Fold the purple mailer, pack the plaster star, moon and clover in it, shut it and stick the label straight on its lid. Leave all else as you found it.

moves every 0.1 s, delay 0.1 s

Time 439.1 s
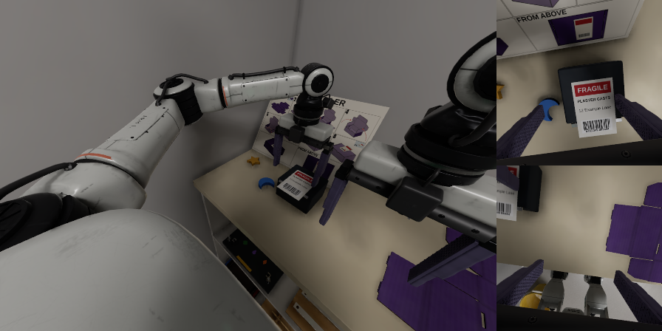C538 R550573283500600500571500429128e595506222 L537587347500600500571500429128e463530341 E545538

hold
E490501
E465504
E432508
E405511
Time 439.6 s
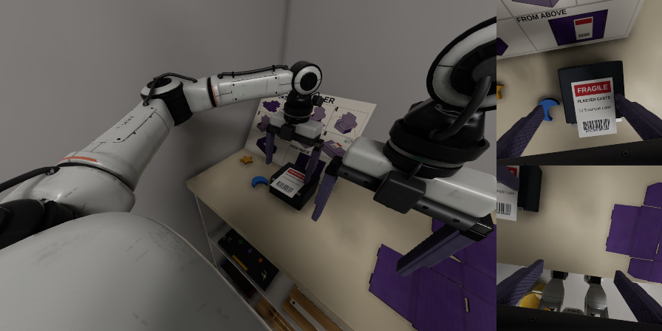C538 R546573287500600500576500435128e595505229 L527587349500600500576500435128e454530338 E540538

E393512
E401512
E427509
hold
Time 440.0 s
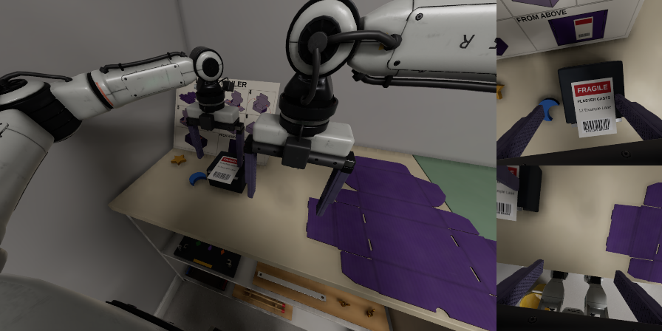C541 R516572300500600500596500474128e585504269 L472586349500600500596500474128e411529308 E515541

hold
hold
hold
hold
hold
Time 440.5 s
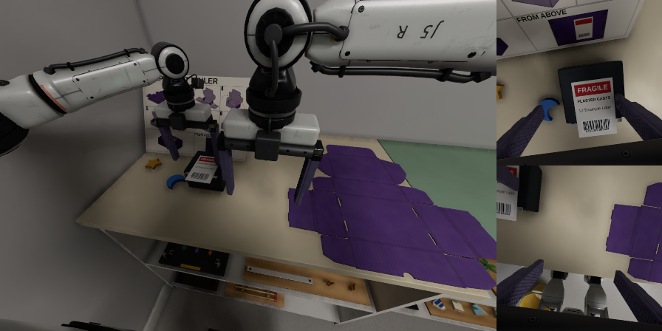C542 R509571301500600500599500483128e580504277 L461586346500600500599500483128e403529299 E510542

hold
R500498500 L500498500
R500491500e500491500 L500491500e500491500
R500482500e500482500 L500482500e500482500
R500478500e500478500 L500478500e500478500
R500481500e500480500 L500480500e500480500
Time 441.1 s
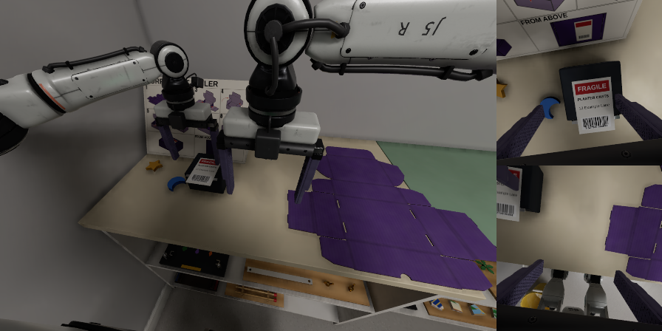C542 R509571301500600500599500483128e580504277 L461585346500600500599500483128e403528299 E510542

R500486500e500484501 L500486500e500484500
R500493500 L500494500
R500499500
hold
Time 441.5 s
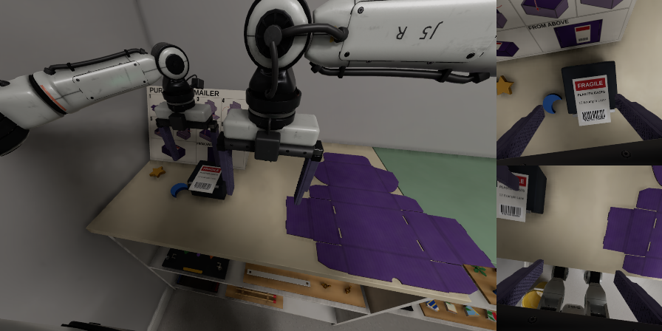C542 R508572301500600500599500483128e580504277 L461586346500600500599500483128e403529299 E510542

hold
hold
R513502504496511508500 L504499500501505501500
R525504509491521517500 L508499501502510501500
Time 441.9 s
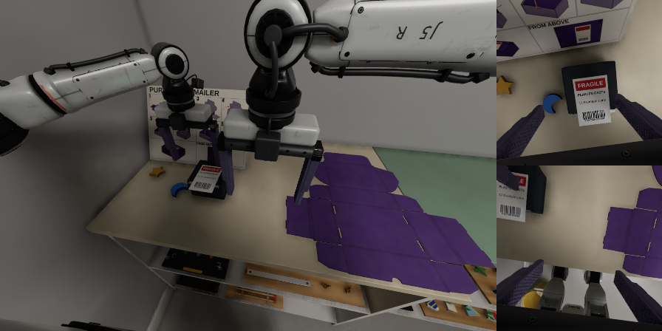C542 R509571301500600500599500483128e580504277 L460586346500600500599500483128e403529299 E510542

R532505511489526521500 L512500501502512501500
R532505511489528521500 L511500501501512501500
R532505511489529522500 L508500501501512501500
R533505511490530523500e553530461 L509500501502512502500
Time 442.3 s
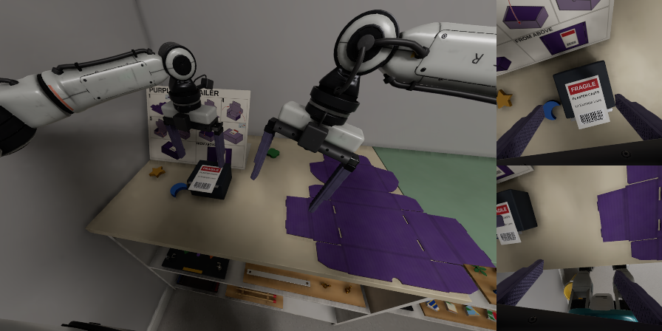C542 R521573306470595491582521447128e604516270 L464586347499600502594502467128e406529300 E510542

R535505511490531524500e548528454 L510500501502512502500
R535504512490532524500 L509499501502512501500
R535504514489533525500 L509499501502512501500
R534504515489534525500 L509499501502512501500
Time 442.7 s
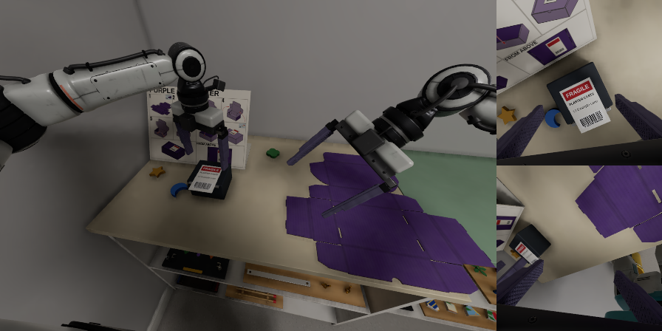C542 R536576311435576501537533413128e625529251 L468586347497600505587505450128e409528302 E510542

R535504516490535525500 L509500501502512501500
R535504516490536526500 L509500501502512501500
R531504518489536526500 L509500501502511501500
R527505521489535525500 L509500501502511501500
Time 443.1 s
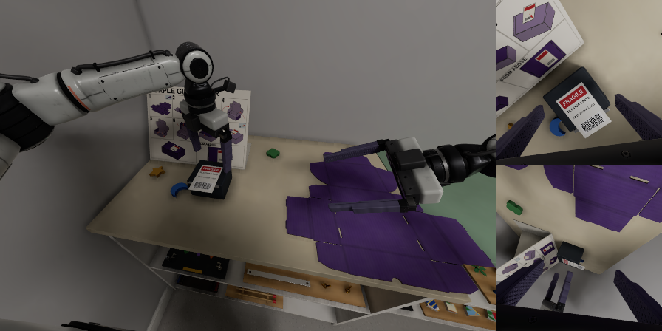C542 R551577318418548532475519405128e635540227 L473585348497600509575508435128e411528303 E510542

R522505524488535524500 L509500501502512501500
R520505526487535524500 L509500501502512501500e506496502
R519507525486534523500 L510500501502512502500
R520508524484532521500 L510500501502512502500
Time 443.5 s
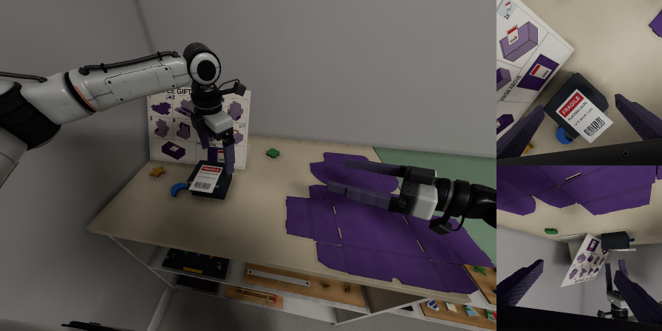C542 R562580328431528567428484432128e637543216 L477585348497599513562512423128e413528303 E510542

R520506523484530520500 L509500501501511501500
R520503521485527519500 L508500501501511501500
R522505518483526518500e499487515 L508499502502511501500e502500500
R523506515481525518500e498486515 L509499501502512501500e504499501
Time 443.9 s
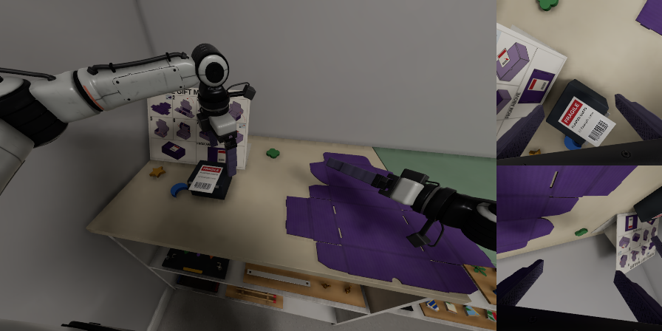C542 R570582338457529586418447477128e637539219 L481586348497599515547515413128e416527304 E510542

R523506511480524516500 L510499501502512501500e504498501
R523504507480524515500 L510500501502512501500
R521503502479524513500 L509500501502512501500
R521502499479523512500 L509500501502512501500
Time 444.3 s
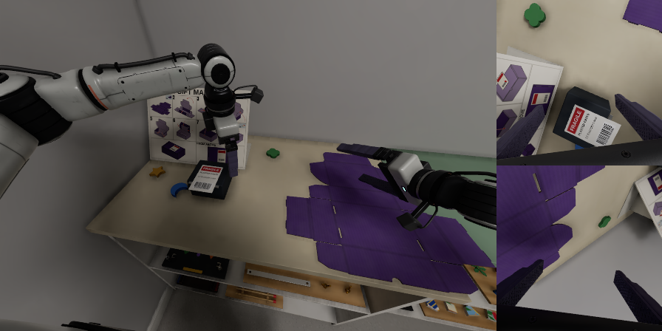C542 R581584343481547586435428525128e635532226 L485585349499598519530518406128e418527305 E510542

R520501496479523512500 L509500501502511501500
R520501493478523511500 L509500501502511501500
R520501490478522510500 L510500501502512501500
R520502488478522509500e489481518 L510500501502512501500
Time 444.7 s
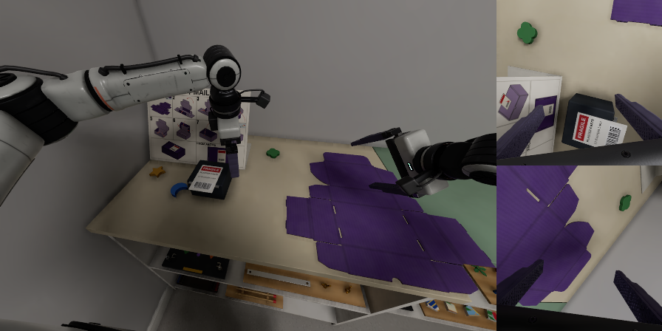C542 R590585341498571570464434566128e632523233 L489585349501598522513522403128e420527305 E510542

R518501487479521509500e489482517 L509499501502512501500
R516500486480521509500 L509499502502512501500
R514500484481520508500 L509500501502512502500
R511499484482518507500 L509500501501511502500
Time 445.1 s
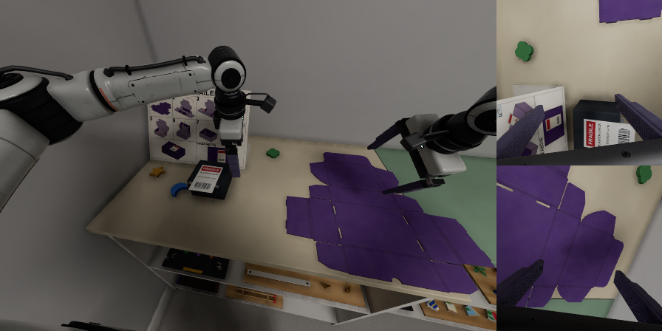C542 R598585336506590543498457590128e628516240 L493585350503597525494525403128e422527306 E510542

R506499490489511505500 L506500501501507501500
hold
R500500500499500500500
hold
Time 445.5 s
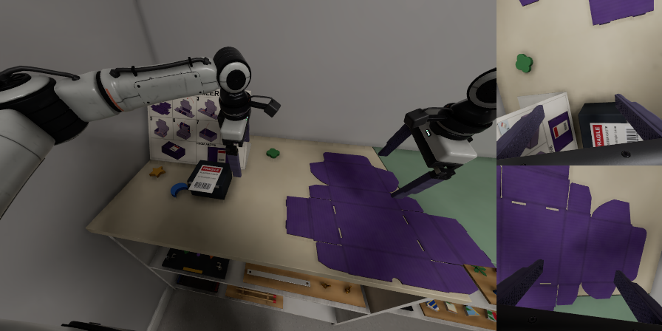C542 R601585331504597526517474595128e625515244 L496585350504597526483526405128e423527306 E510542

hold
hold
B499500501
B498500503
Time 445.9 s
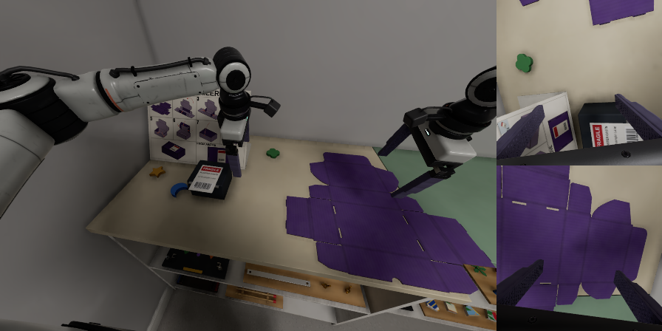C542 R601585331504597525517475595128e625515244 L496585350504597526483526405128e423527306 E510542

B497500506
B495500508
B493500510
B492500511
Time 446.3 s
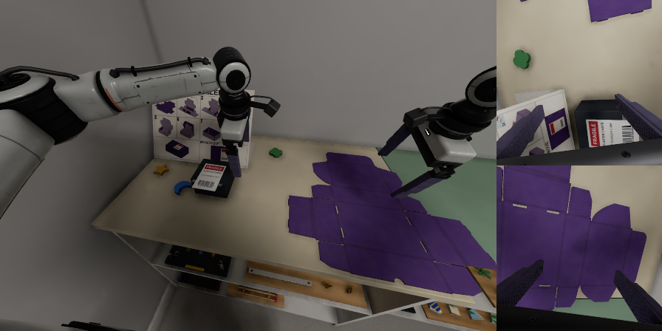C542 R601585331504597525517475595128e625515244 L496585350504597526483526405128e423527307 E510542

B492500513
B491500514
R500500500 B491500515
B490500516
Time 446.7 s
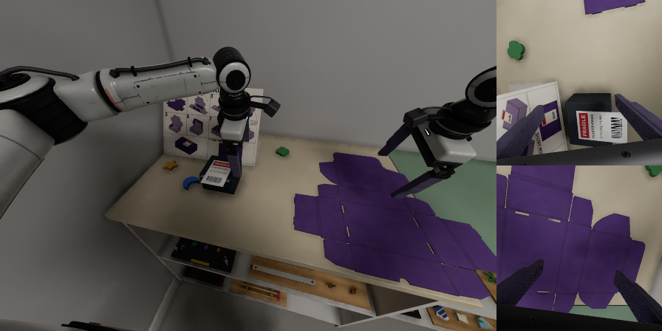C542 R601585331504597525517475595128e625515244 L496585350504597526483526405128e424527307 E510542

B490500516
B490500515
B490499515
B491499514
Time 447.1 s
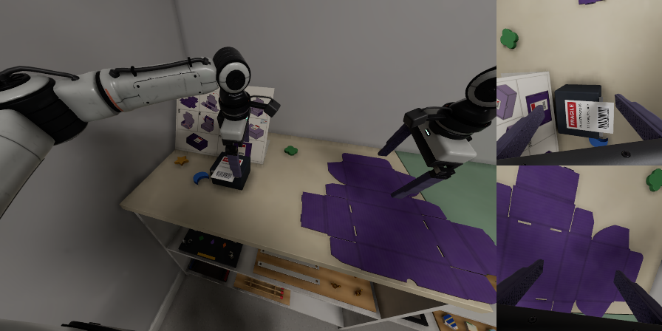C542 R601585331505597525517475595128e626515244 L496585350504597526483526405128e424527307 E510542

B492500513
B493500511
B494500509
B496500507
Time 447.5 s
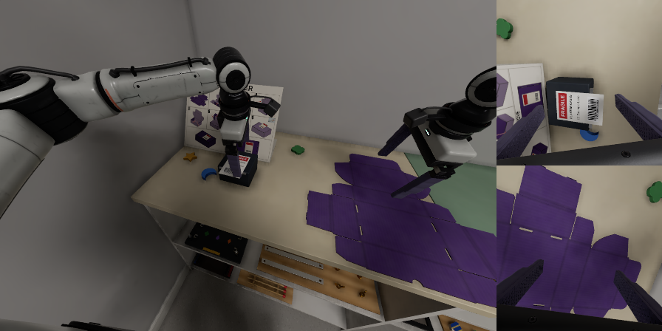C542 R601585331505597525517475595128e626515244 L496585350504597526483526405128e424527307 E510542

B497500505
hold
hold
hold
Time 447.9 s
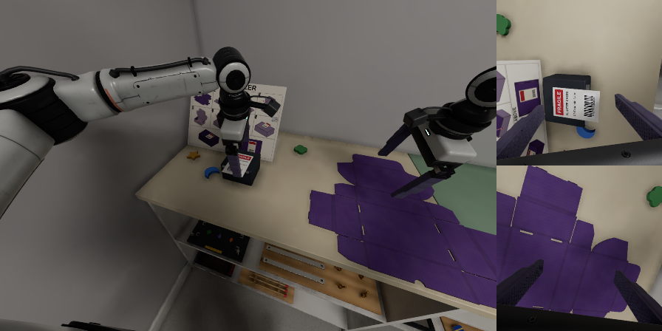C542 R601585331505597525517474595128e625515244 L496585350504597526483526405128e423527306 E510542

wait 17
E499500
E487502
E464506
E434512
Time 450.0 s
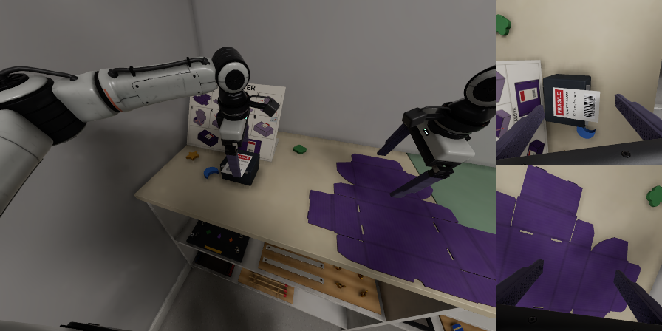C542 R600585333504597525516474595128e625515246 L494585350504597526484526405128e422527305 E509542

E403517
E377522
E357525
E345528
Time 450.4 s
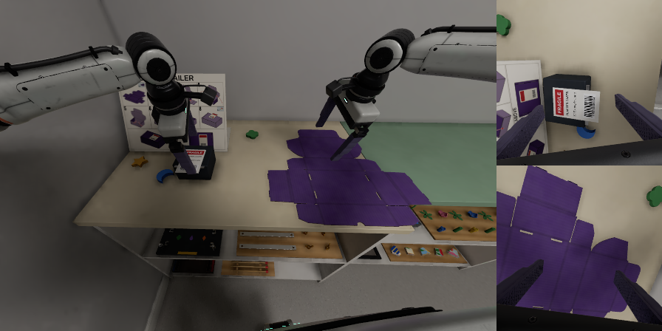C545 R565584357497597525487474596128e614513282 L458584343496597526513526404128e402526280 E492545

E341528
E346527
E359525
E379522
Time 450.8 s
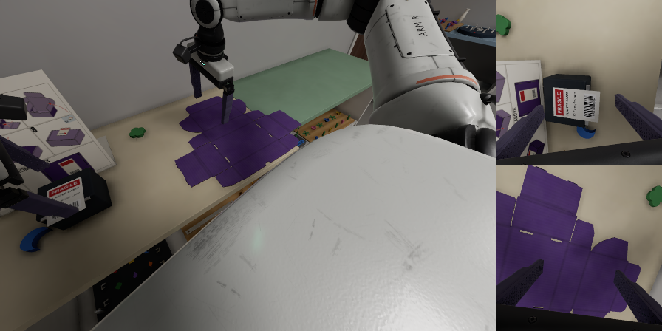C552 R457581367480597516425475561128e545510346 L390581284480597516575526439128e393523199 E449553

E406517
E439511
hold
hold
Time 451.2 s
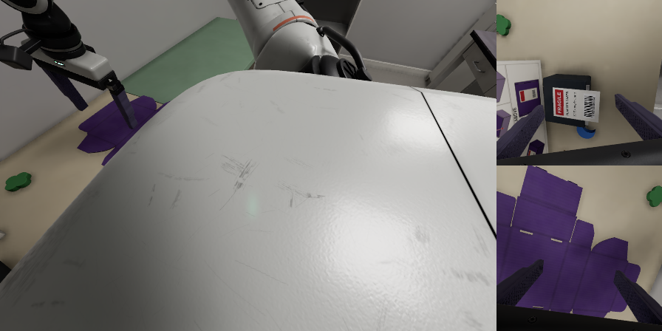C557 R401579335475597506406474521128e489509355 L377579230475597505594526478128e417521156 E423558

hold
hold
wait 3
E505499
E523496
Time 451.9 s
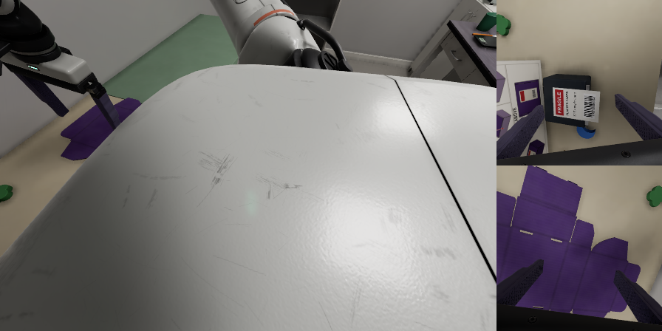C558 R396579331475597505405474517128e483508354 L377579225474597504595526483128e420521152 E420558

E549491
E580486
E608482
E632478
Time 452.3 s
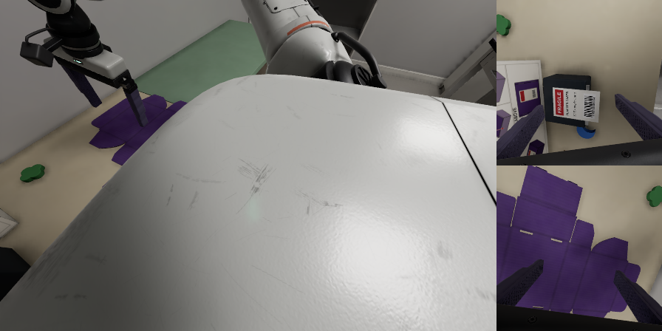C556 R415579347476597509409474534128e505509355 L378579246475597509590526466128e408522167 E430556

E649475
E658473
E660473
E655474
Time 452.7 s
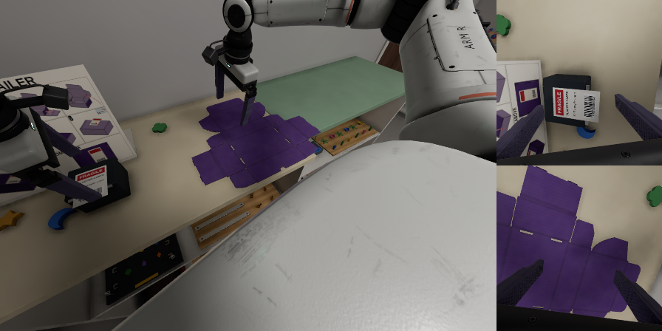C550 R499582373486597521446474580128e577511328 L410582313485597521554526420128e389524231 E466550

E642476
E621480
E594484
E563489
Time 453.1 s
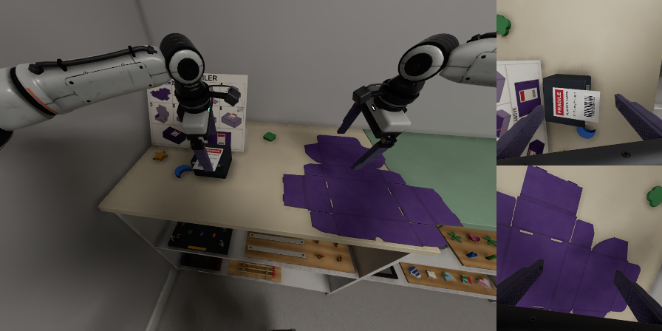C544 R587584344501597525504474597128e622514261 L479584349501597526496526404128e413526296 E502544

hold
hold
hold
hold
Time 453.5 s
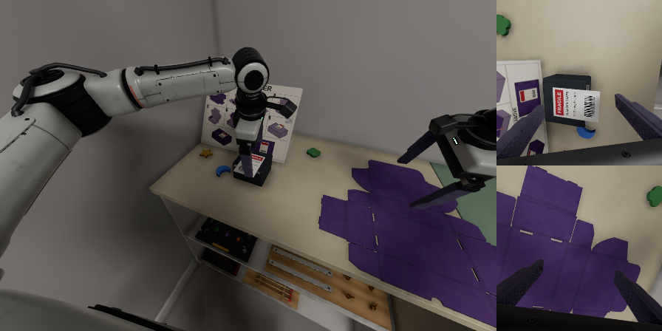C542 R610585323507597525525474593128e626515234 L506585350506597525475526407128e430527312 E515542

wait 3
B500500499
B500500495
B501500489
B501500483
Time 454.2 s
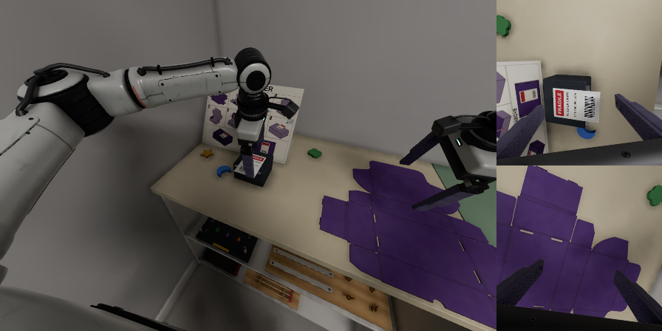C542 R610585322507597525525475593128e626515233 L507585350506597525475526407128e430527313 E515542

B502500477
R501500499 L501500500 B502500471
B502500465
B503500459
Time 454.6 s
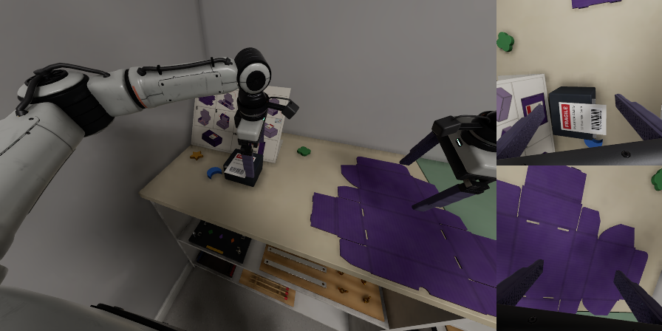C542 R610585322507597525525474593128e627515233 L507585350506597525475526407128e431527313 E515542

B503500454
B503500450
B504500445
L501500499 B504500440
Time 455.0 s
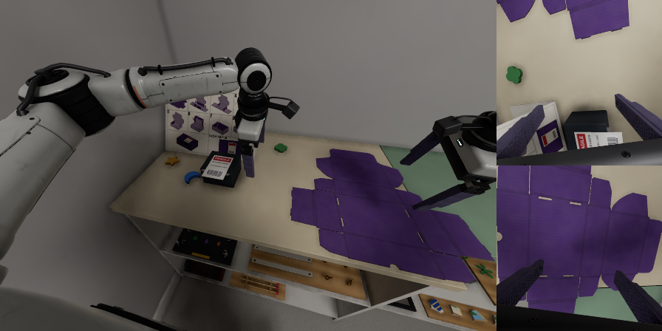C542 R610585322507597525525474593128e627515233 L507585350506597525475526407128e431527313 E515542

R501500500 L501500500 B504499436
R501500499 B505499433
B505500429
B505500426
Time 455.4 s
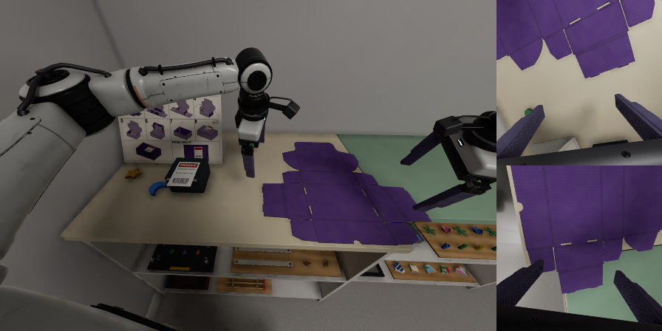C542 R611585322507597525525474593128e627515233 L507585350506597525475526407128e431527313 E515542

B505500423
B505500421
L501500500 B505499419
B506499418
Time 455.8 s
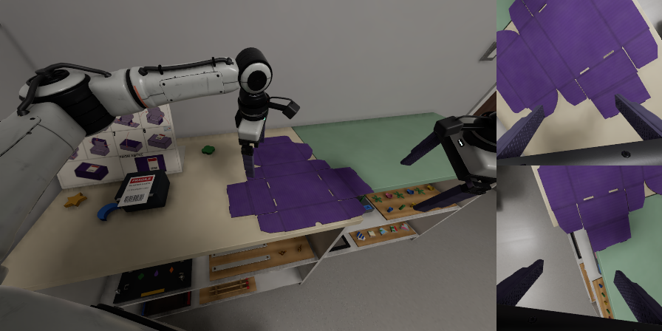C542 R611585322507597525525474593128e627515229 L507585350506597525475526407128e434527315 E515542

B506500417
B506500417
B506499417
B505499417
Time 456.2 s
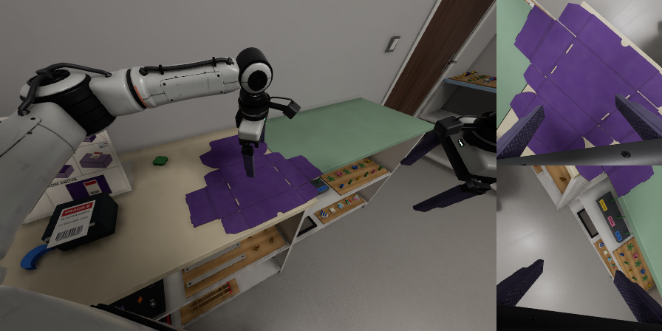C542 R611585322506597525525474593128e627515233 L507585350506597525475526407128e431527313 E515542

B505500418
B505500419
B506500421
B506500423
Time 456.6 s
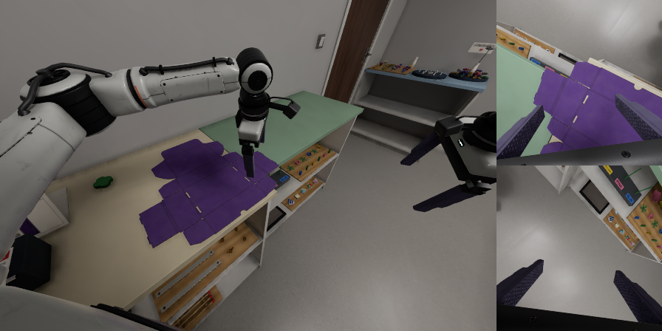C542 R611585322506597525525474593128e627515233 L507585350506597525475526407128e431527313 E515542

B505499426
B504499429
B504500433
B504500436
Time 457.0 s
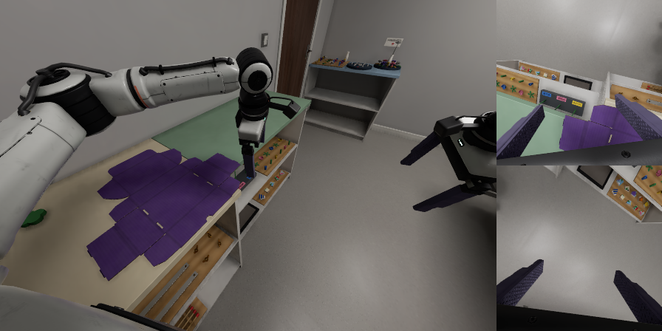C542 R611585322506597525525474593128e627515233 L507585350506597525475526407128e431527313 E515542

L499500500 B504500440
B504500444
B504500449
B503500455
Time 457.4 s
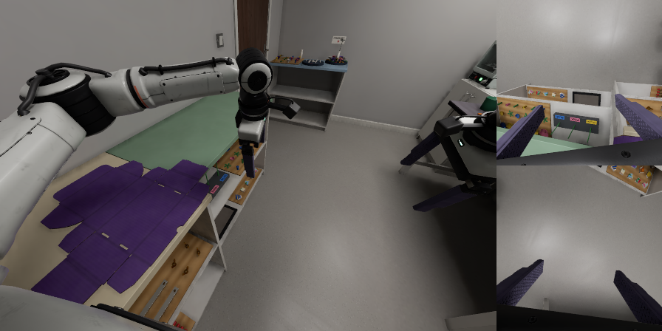C542 R611585322506597525525474593128e627515233 L507585350506597525475526407128e431527313 E515542

R499500501 L499500500 B503500460
L499500500 B503500465
B502500471
B501500477
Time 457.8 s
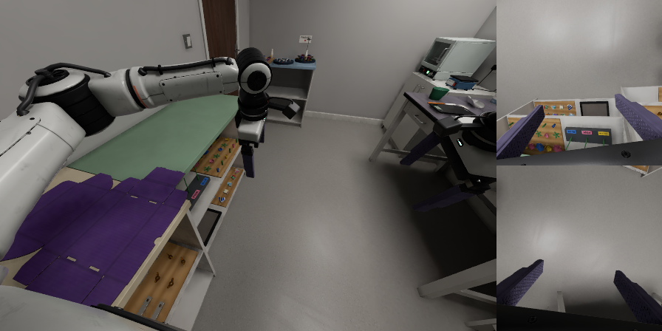C542 R610585322507597525525474593128e626515233 L507585350506597525475526407128e431527313 E515542

B501500482
R499500501 L499500500 B501500488
R499500501
B504500501
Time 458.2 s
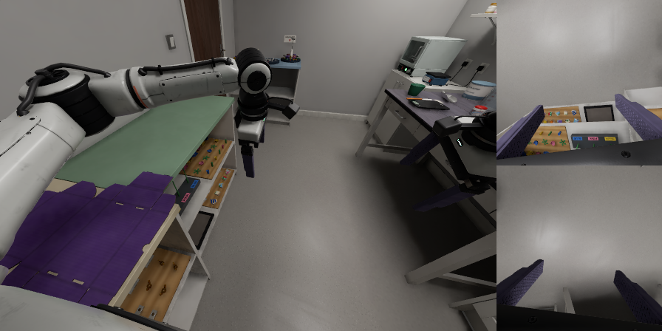C542 R610585322507597525525474593128e626515233 L507585350506597525475526407128e431527313 E515542

B513500508
B525500515
B537500521
L499501502 B547501527
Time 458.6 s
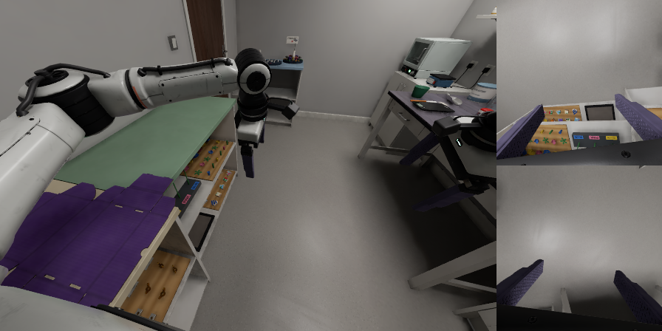C541 R610585322507597525525474593128e626515234 L507585350506596526475526407128e431527313 E515542

R500501502 B554502531
B560502534
B563502536
B563502537
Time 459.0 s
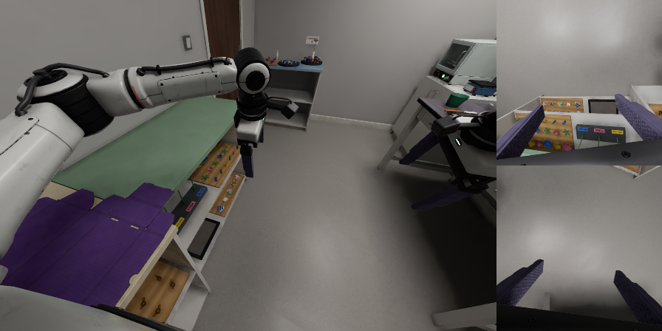C541 R610585322507597525525474593128e626515234 L506585350506596525475526407128e430527313 E515542

R499500500 B561502536
B557502534
B551502530
B543501525
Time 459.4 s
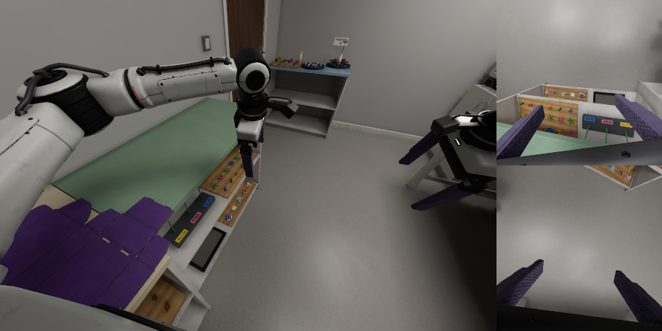C542 R610585322507597524525475593128e626515233 L506585350506597525475526407128e430527312 E515542

B534501520
R501499498 B523500514
B510500506
L501499498
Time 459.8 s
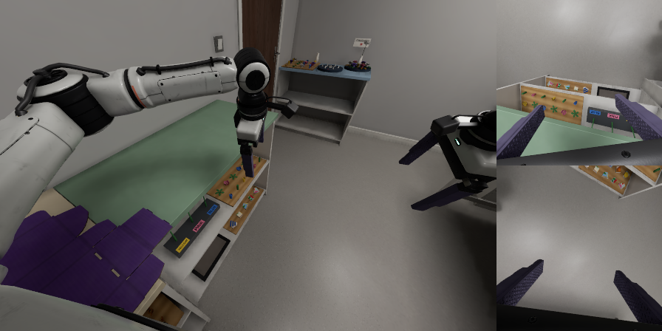C542 R610585322507597524525475593128e626515233 L506585350506597525475526407128e430527312 E515542

hold
hold
hold
hold
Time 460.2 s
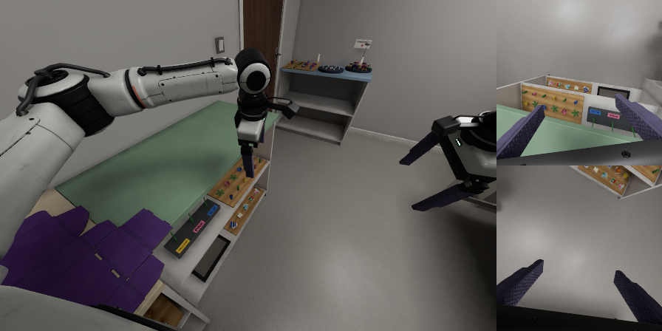C542 R610585322507597525525474593128e626515234 L507585350506597525475526407128e431527313 E515542

hold
B500500501
B498500505
B496500512
B494500520
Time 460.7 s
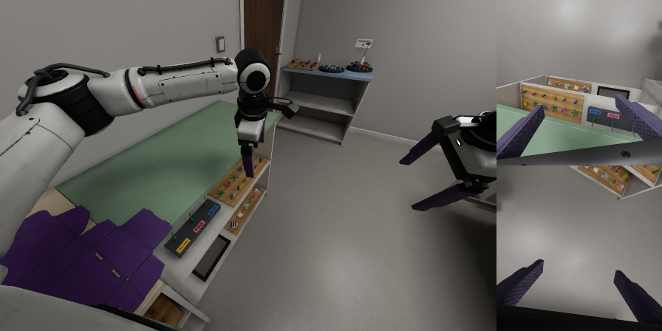C542 R610585322507597525525475593128e626515233 L507585350506597525475526407128e430527313 E515542

B491500528
R499500501 L499500500 B489500535
B487499542
B485499548
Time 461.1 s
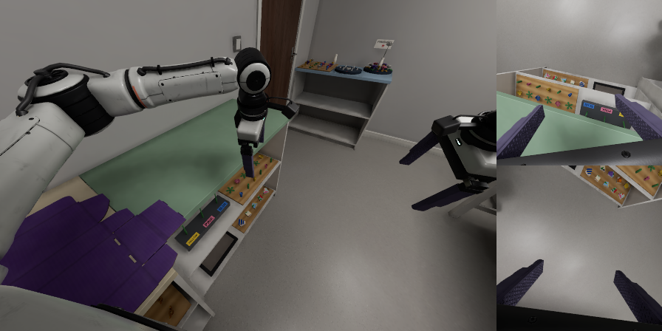C542 R610585322507597525525475593128e626515234 L507585350506597525475526407128e430527313 E515542

B483499554
R499500500 L499500500 B481499560
B479499565
B478499569
